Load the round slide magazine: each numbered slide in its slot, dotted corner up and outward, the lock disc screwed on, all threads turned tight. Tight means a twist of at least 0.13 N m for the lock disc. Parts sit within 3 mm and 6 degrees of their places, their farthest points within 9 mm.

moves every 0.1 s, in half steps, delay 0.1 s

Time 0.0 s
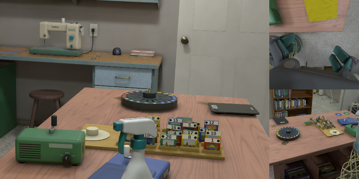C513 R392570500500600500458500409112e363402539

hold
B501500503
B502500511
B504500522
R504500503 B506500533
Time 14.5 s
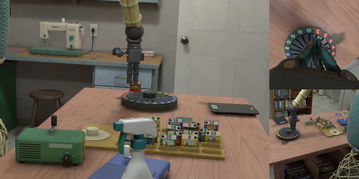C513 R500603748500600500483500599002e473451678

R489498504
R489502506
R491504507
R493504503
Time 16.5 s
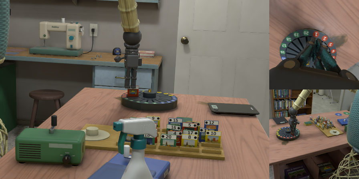C513 R498609749500600500483500599002e473455681

R500510500
R500510500
R498510500
R498512500
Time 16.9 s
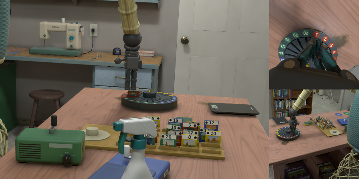C513 R498612749500600500483500599002e473457682

R500512500
R500510500
R500508500
R500508500
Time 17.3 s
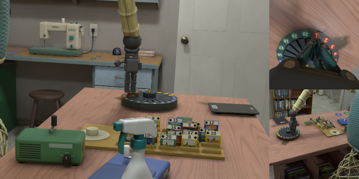C513 R498614749500600500483500599002e473459682

R500510500
R500510502
R500510502
R498510500
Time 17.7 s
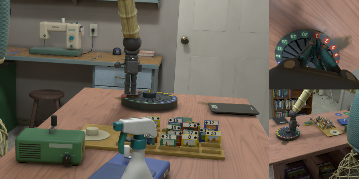C513 R498616749500600500483500599002e474461683

R498510500
R500508500500500498500
hold
hold
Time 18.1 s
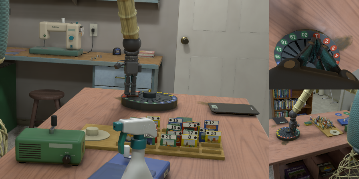C513 R498617749500600500483500599002e474461683

R500502500500500500500
hold
hold
hold
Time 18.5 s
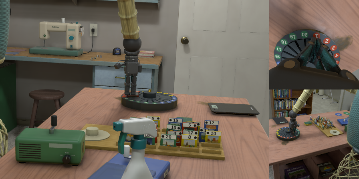C513 R498617749500600500483500599002e474461683

R500500500
hold
hold
hold
R498500500500500500510
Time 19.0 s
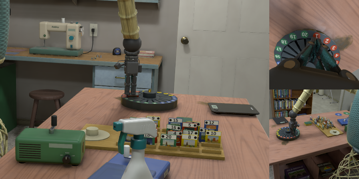C513 R498617749500600500483500599002e474461683

R498500500500500500503
R500498500
R500490500
R499478496
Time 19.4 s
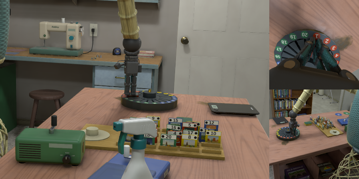C513 R498616749500600500483500599008e474461683

R500456478
R504442454500502500500
R507446418500504500500
R508462390500504500500
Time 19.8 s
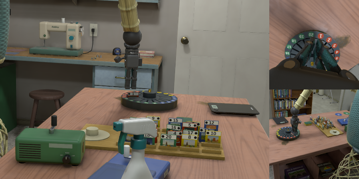C513 R499606739500600500485500599008e474449675

R510478376500504500500
R511488374500506502500
R509494374498506502500
R509498374498506500500
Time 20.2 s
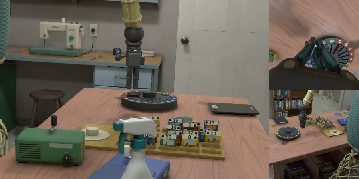C513 R501602711500600500489500599008e476439659

R510498376
R511500374500504502500
R510500376500506502500
R509500374498506500500
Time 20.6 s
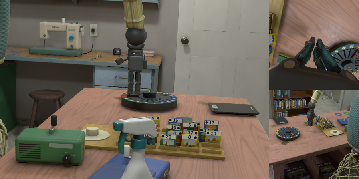C513 R503602684500600501492499600008e479434642

R509500374498506500500
R508498376498504500500
R509500374498504500500e503490421
R511502374500506500500e501492419
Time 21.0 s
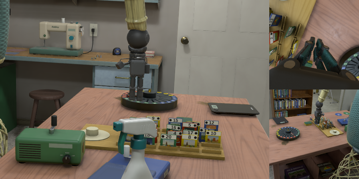C513 R505602656500600500496500600008e480431624

R510502376500506500500e501498411
R508504380498504500500
R505504393498504500500
R506506412
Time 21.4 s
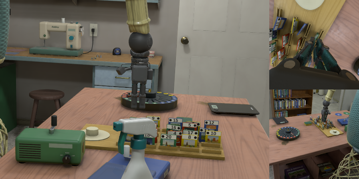C513 R507603630500600501500499600008e479431604

R506508440498502500500
R503508468
R500504488
hold
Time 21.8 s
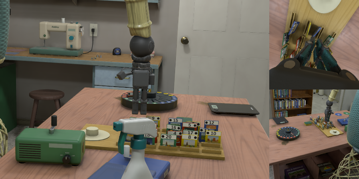C513 R508605621500600500501500600008e479433597

hold
R500500502
hold
hold
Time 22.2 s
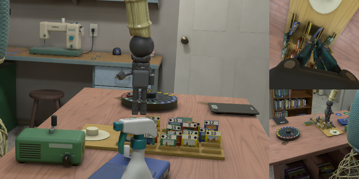C513 R508605621500600500501500600008e479432598

hold
R500500502
hold
R500500502
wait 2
R502500500
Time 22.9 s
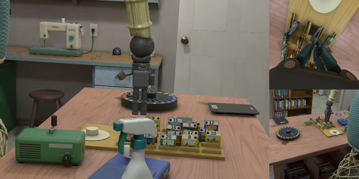C513 R508605621500600500501500600008e479433598

R510502500500502500500
R520510499
R527518498
R523524498
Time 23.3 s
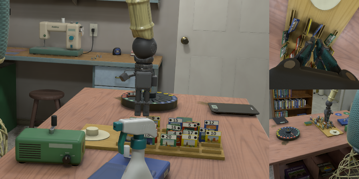C513 R512607621500600500502500600008e481436596

R514526500
R504526501500502500500
R502524500
R500524500500500500500
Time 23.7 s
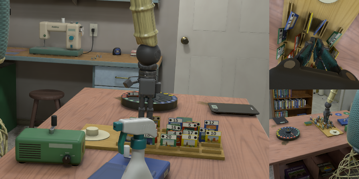C513 R514613621500600500503500600008e484442596

R498520500
R500512502
R500504502500500500492
hold
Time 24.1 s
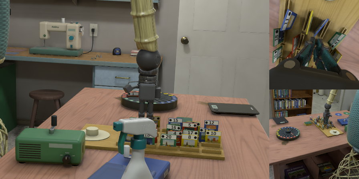C513 R514616621500600500502500600005e485444597

hold
hold
hold
R498490500
R498476500
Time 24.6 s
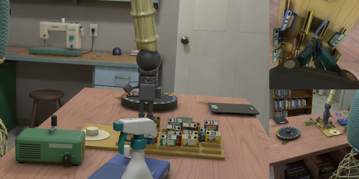C513 R514616621500600500502500600002e485444597

R498448502
R498420502
R497412530
R490422571500502500500
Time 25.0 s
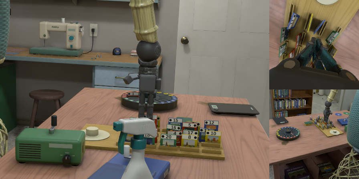C513 R514603621500600500502500600002e478432592

R488444608
R487466628500502502500
R484484631500504502500e501488606
R484492631e500494611
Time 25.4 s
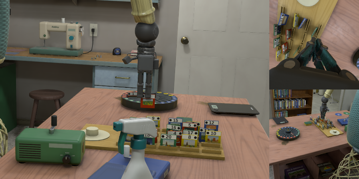C513 R511593645500600500504501600002e476425612

R484496633502504498500e497502603
R484498633e496506595
R484498631502504500500
R485498629
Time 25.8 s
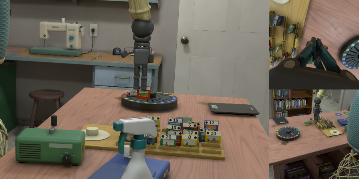C513 R508592674500600500507500600002e475426634

R484500631500504500500
R484500633
R484500633502502500500
R484500631502504500500
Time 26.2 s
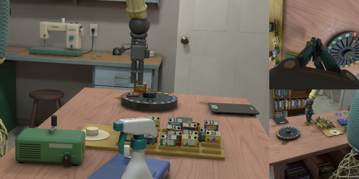C513 R504592703500600499509501600002e473431653

R485500627
R485502629502504498500
R484508631
R485514629500504500500
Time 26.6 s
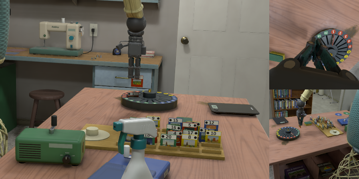C513 R501592731500600500512500599002e470438671

R487524617e481550580
R490538596502502498500
R492542561502502498500
R496538526
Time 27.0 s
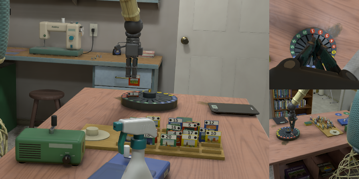C513 R498599755500600499514501599002e467449686

R502524502
R503510496
hold
hold
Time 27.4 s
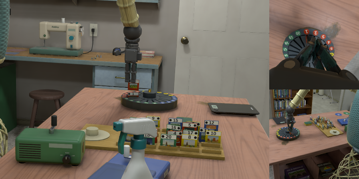C513 R498603757500600500515500599002e467452687

hold
hold
R500500498
hold
R498498498
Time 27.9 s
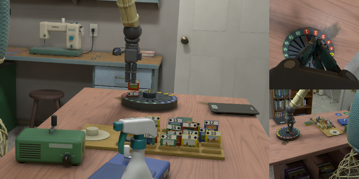C513 R498603756500600500515500599002e467452687

hold
hold
R500500500
R500502500
R500506500
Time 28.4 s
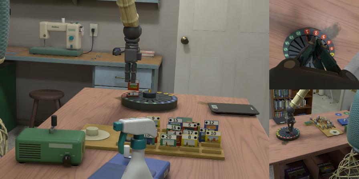C513 R498603756500600500515500599002e467452687

R500510500
R500510500
R500510500
R498510500
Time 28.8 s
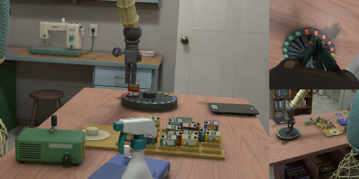C513 R498605756500600500515500599002e468453688

R498512500
R500512500
R500510500
R500510500
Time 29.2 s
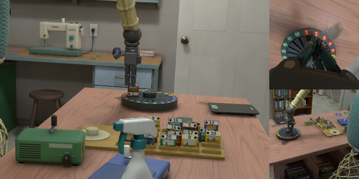C513 R498608756500600500515500599002e468455689

R500510500
R498512500
R498512500
R498510500
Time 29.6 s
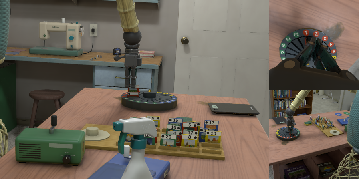C513 R498610756500600500515500599002e468457689

R500510500
R500512500
R500512500
R500510500
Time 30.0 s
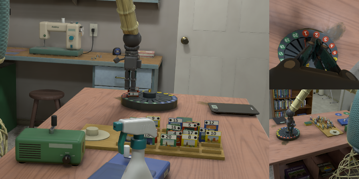C513 R498613756500600500515500599002e469459690

R500508500
R500510500
R500512500
R498512500
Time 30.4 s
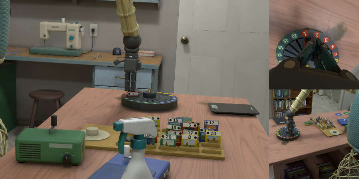C513 R498615756500600500515500599002e469461690

R498510500
R500508500
R500506500
hold
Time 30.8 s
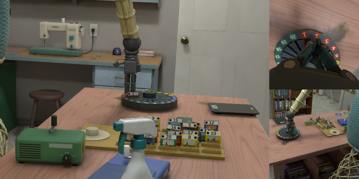C513 R498617756500600500515500599002e469463691

hold
hold
hold
R500500500500500500510
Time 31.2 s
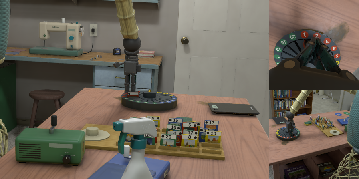C513 R498617756500600500515500599002e469463691

R500500500500500500503
R500498500
R500486500
R501468496500502500500
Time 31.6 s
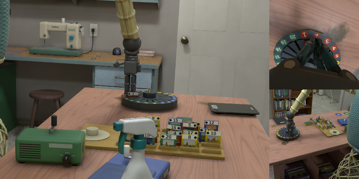C513 R498617756500600500515500599008e469462691

R504450478500510500500
R508442453500520500500
R515452423500540500500
R519468400500556500500
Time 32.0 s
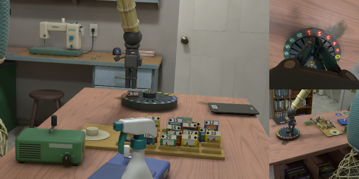C513 R499607749500600500526500597008e468449685

R524480382500566500500
R525486374500572502500
R525492374500574502500
R525498372500574500500
